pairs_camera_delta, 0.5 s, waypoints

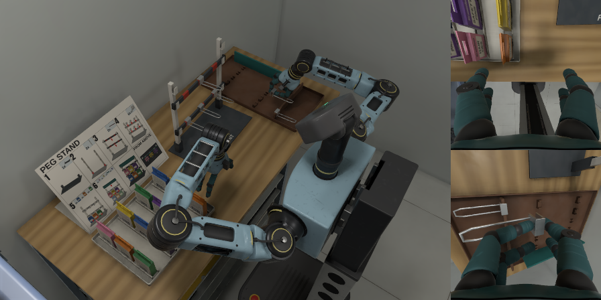R 226 -246 1631, -33 39 86, -74 -68 2, 8, tips 19 4 121, 19 28 135, -19 43 131, -19 7 118. L -33 88 1272, -2 57 82, 56 -67 48, 112, tips 19 66 131, 19 -66 131, -19 -66 131, -19 66 131. Base. Camera 2015, 0 -63 -77

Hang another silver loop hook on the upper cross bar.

R: position x=-143 y=-51 z=-164 rotation rx=-2.0 ry=+2.1 rz=-1.4 grip=-8 thumb thumb_x=+0 thumb_y=+3 thumb_z=-2 index index_x=+0 index_y=-8 index_z=-1 middle middle_x=+0 middle_y=+0 middle_z=+0 ring ring_x=+0 ring_y=+0 ring_z=+0 | L: position x=+0 y=+0 z=+0 rotation rx=+0.0 ry=+0.1 rz=-0.1 | base forward=+0 left=+0 turn_left=+0.0
